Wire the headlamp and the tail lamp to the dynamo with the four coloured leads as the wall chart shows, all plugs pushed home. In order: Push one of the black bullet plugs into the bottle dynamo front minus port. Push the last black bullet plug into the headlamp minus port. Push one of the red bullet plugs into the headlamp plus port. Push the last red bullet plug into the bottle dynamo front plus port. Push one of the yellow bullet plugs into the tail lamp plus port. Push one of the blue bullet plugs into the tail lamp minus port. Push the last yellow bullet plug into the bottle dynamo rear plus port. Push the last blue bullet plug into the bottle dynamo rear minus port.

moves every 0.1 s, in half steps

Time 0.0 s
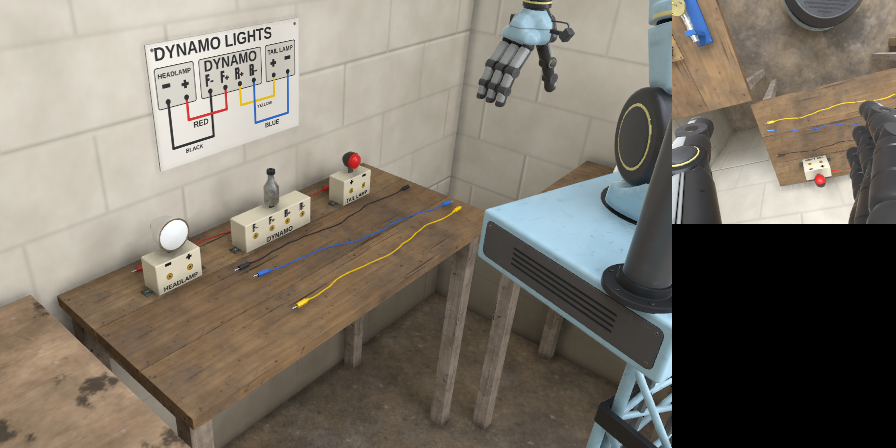C530 R607600591499600500414499450152t500408676i530590678m500590678r470590678e619459502

hold
B505500503
B517500512
B532501523
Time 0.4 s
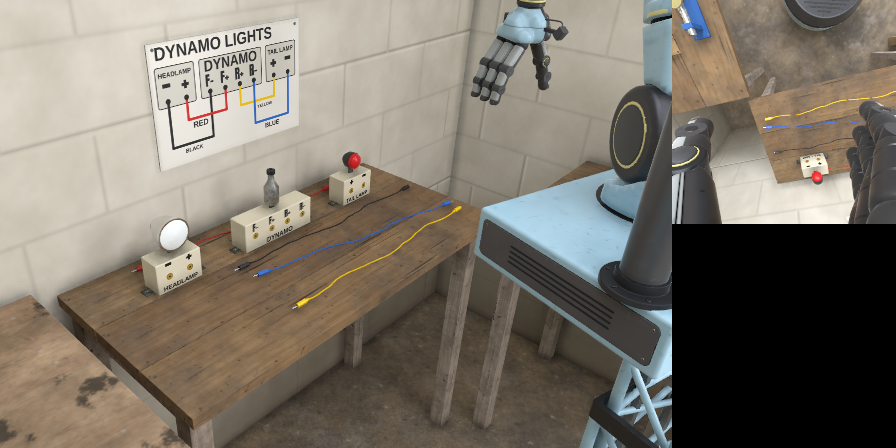C530 R601599594499600500415499448152t500408676i530590678m500590678r470590678e617459504

R493504505 B545501532
B552502536
B553502537
B547501533
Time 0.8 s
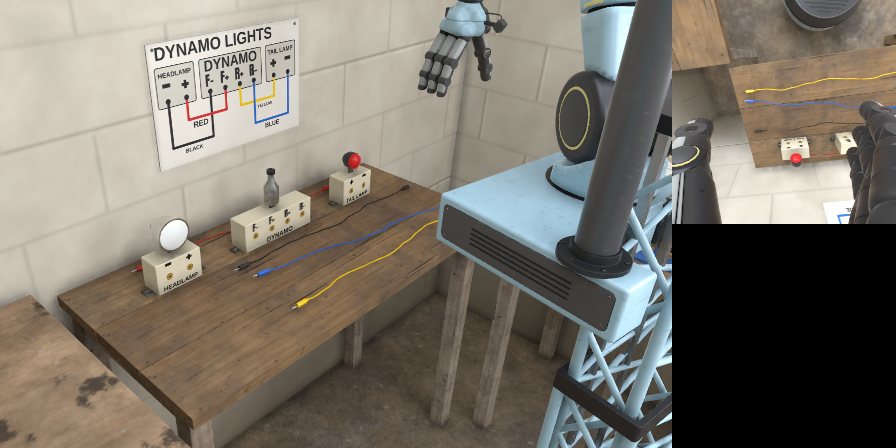C530 R571600609500600500421499439152t500408676i530590678m500590678r470590678e598459520

B537501525
B522501517
R504496497
hold
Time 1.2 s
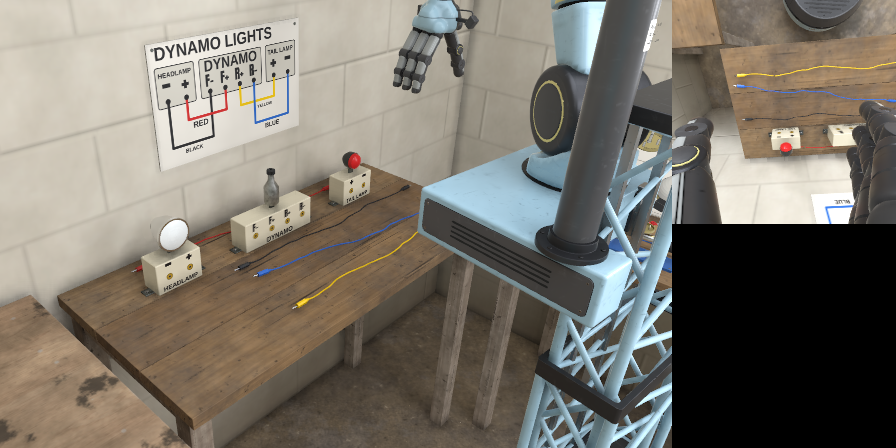C530 R560600614500600500423500436152t500408676i530590678m500590678r470590678e588459527

hold
hold
R498502500
hold
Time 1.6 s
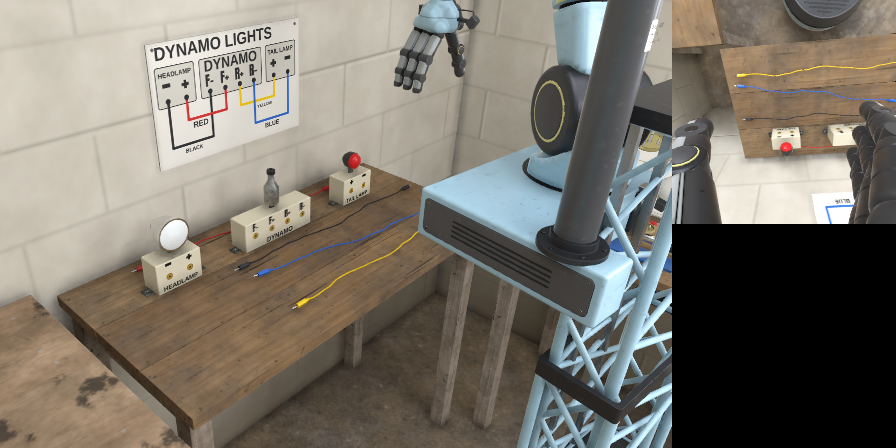C530 R560600614500600500423499436152t500408676i530590678m500590678r470590678e588459527

hold
hold
hold
Ri500502499r500502499
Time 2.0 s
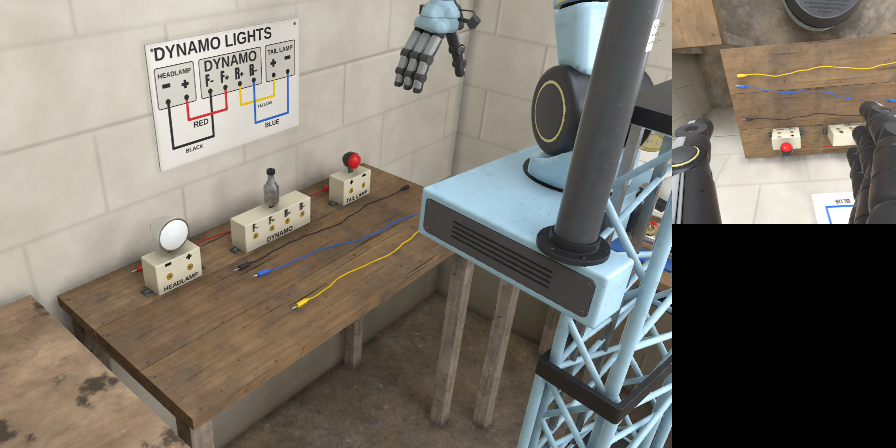C530 R560600613499600500423499436152t500408676i530590678m500590678r470590678e588459527

Ri500510495r500510495
Ri500520490r500520490
Ri500523487r500523487
Ri500524484r500524484
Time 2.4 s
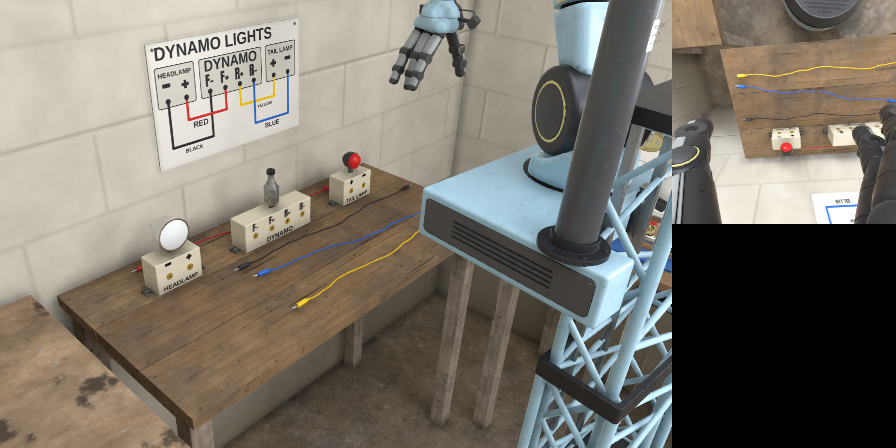C530 R560600613499600500423499436152t500407676i530611668m500590678r470611668e588459527

hold
Ri500511492r500511492
hold
hold
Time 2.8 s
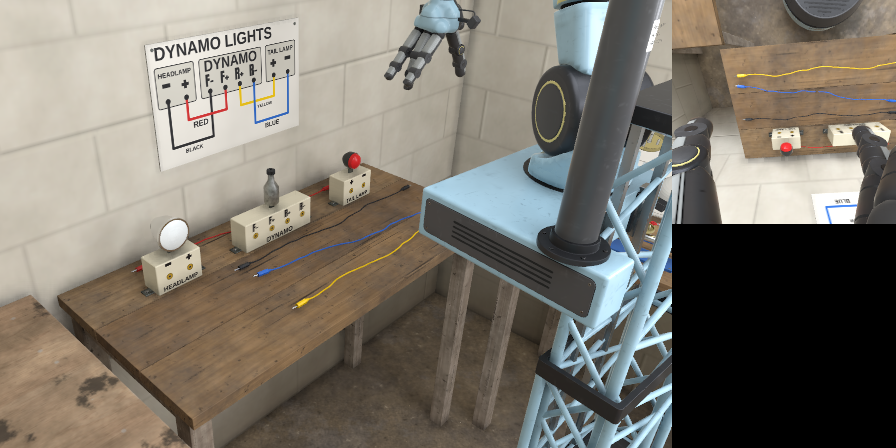C530 R560600613499600500423499436152t500407676i530625657m500590678r470625657e588459527

R500520512500504500500t500503500m500497500
R498542527500510500500t500507500m500494500
R496570545502524502500t500509500m500491500
R494590557504538501500t500510500m500490500
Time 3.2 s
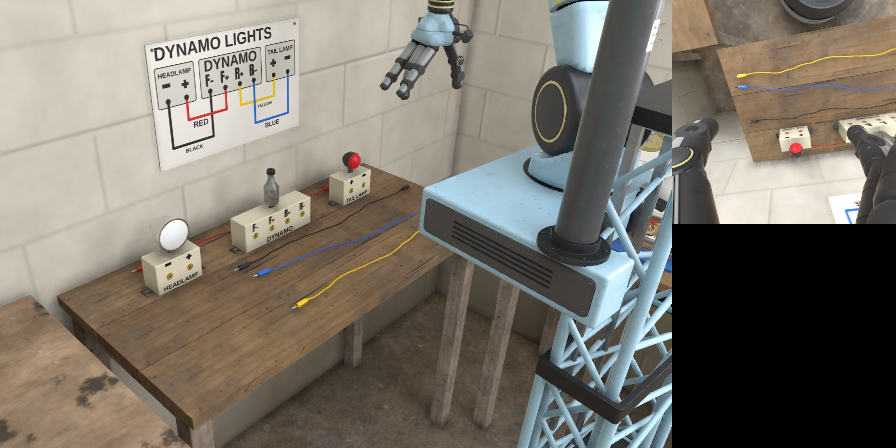C530 R560608619499600500418499443147t500414676i530624658m500584679r470624658e586464535

R494600563504546501500t500510499m500490499
R493600566504546501500t500509499m500489499
R495600565504546503500t500507500m500489500
R497598565506546501500t500506500m500489500
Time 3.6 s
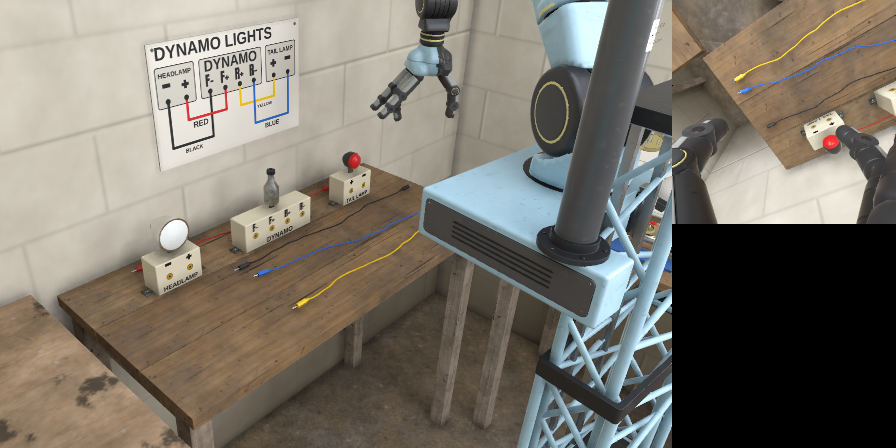C530 R558633635498600502402499479120t500425676i530624658m500569678r470624658e579478554

R495598565506546501500t500506500m500489500
R493598568506546501500t500507500m500489500
R493598568506546501500t500508500m500489500
R495596567508546499500t500509499m500489500e449588555
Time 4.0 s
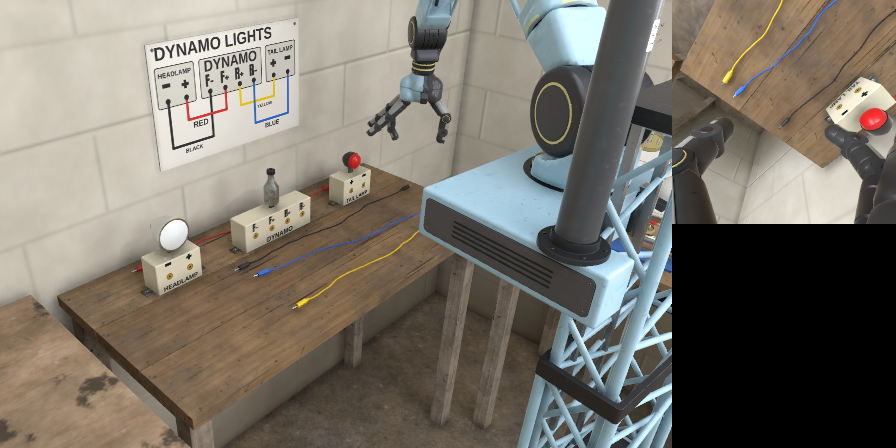C530 R557654649500600505401499514099t500433676i530624658m500555678r470624658e571496569

R495596567508546499500t500509500m500488499e448592549
R493596568508546499500t500509500m500488493e452600549
R495598567506546499500t500509500m500488488e455606544
R495598567506544499500t500509500m500489485
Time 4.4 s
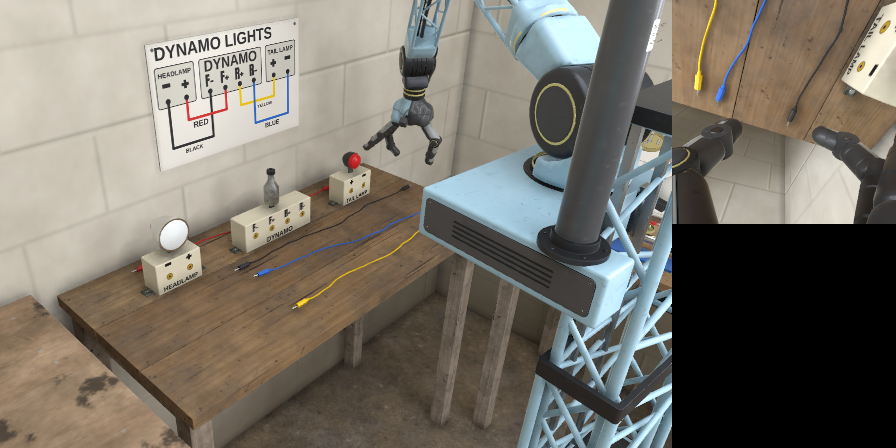C530 R556675664503600507412499547073t500442676i530624658m500539669r470624658e561518580

R494596557506542499500t500509500m500490489
R496588547506538499500t500509497m500490493
R498568531506524499500t500510492m500490497
R498544514t500511487m500494499
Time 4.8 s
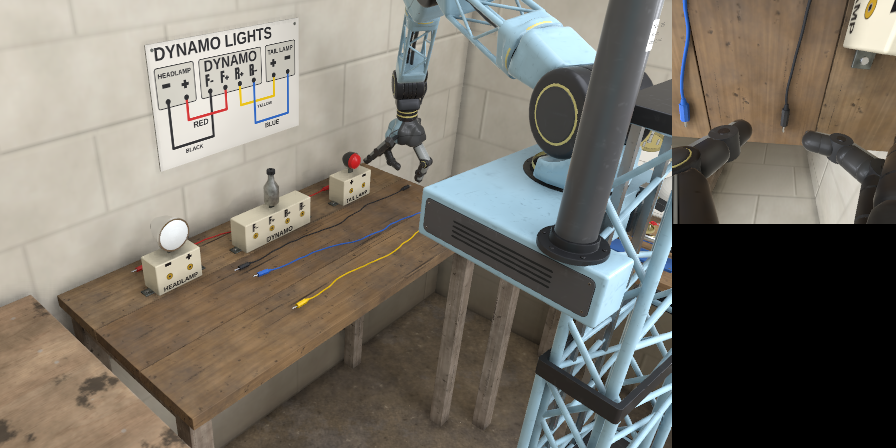C530 R555691672506600507424499565053t500452674i530624658m500529660r470624658e555539586

R501518504504502499500t500511484m500495500
R500504500t500511488m500495500
Rt500509493
Rt500507498m500497500
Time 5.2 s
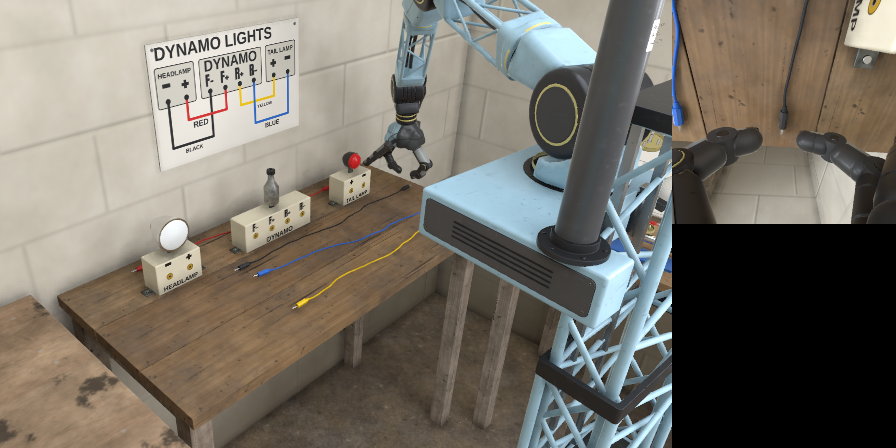C530 R555693672506599509425499566033t500466657i530624658m500523660r470624658e554541586

Rt500506501
Rt500505501
Rt500506501
Rt500505500
